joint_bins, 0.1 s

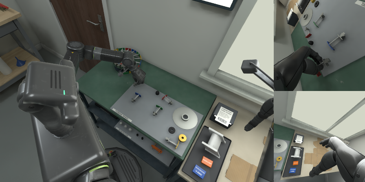R joints 120 45 -71 79 -98 102 -148, 502 -286 541, 0 0 -100, 100 0 0, 96, tips 15 -12 123, 21 106 124, 4 106 125, -13 107 122, -28 104 102. L joints 68 68 -83 99 82 -54 -37, 455 345 70, 7 32 -94, -45 86 26, 1, tips 15 -38 124, 23 -54 126, 6 -55 125, -9 -40 59, -21 -40 54. Torso joints 342. Base. Camera 101 -289 943, 29 52 -80, 87 -50 -1

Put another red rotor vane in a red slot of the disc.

128 128 128 128 128 128 128 255 128 128 128 128 128 128 128 128 128 128 128 128 128 128 128 132 132 131 134 118 119 161 0 128 128 128 128 128 128 128 128 128 128 128 128 128 128 128 128 128 128 128
